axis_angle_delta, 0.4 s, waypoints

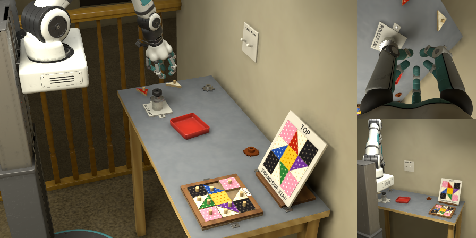R 490 287 152, 26 17 -95, 95 -24 22, 35, tips 0 -25 146, 24 -8 146, 15 20 147, -14 21 147, -24 -8 146. Base. Camera 112 -1512 1060, 20 83 -53, 97 -24 0

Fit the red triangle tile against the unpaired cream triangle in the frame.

position: -6.1 10.2 -4.2; rotation: -0.51 0.69 0.51 16.8; gripper: 3.5; thumb: 0.0 0.1 0.0; index: 0.0 0.0 0.0; middle: -0.1 -0.1 0.0; ring: 0.0 -0.1 -0.1; little: 0.1 0.0 0.0
base: 0.0 0.0 0.0
